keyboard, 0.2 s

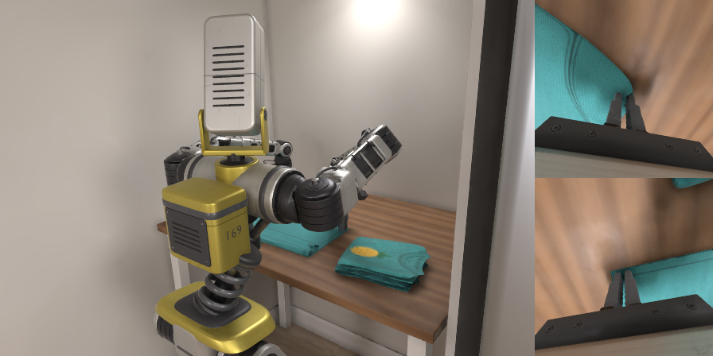R 212 609 1305, 1 100 0, -65 1 -76, 6. L 31 609 1573, 0 100 0, 65 0 76, 9. Base. Camera 1424, -2 31 95, 100 6 0

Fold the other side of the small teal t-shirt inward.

R> z2 L> a1 x3
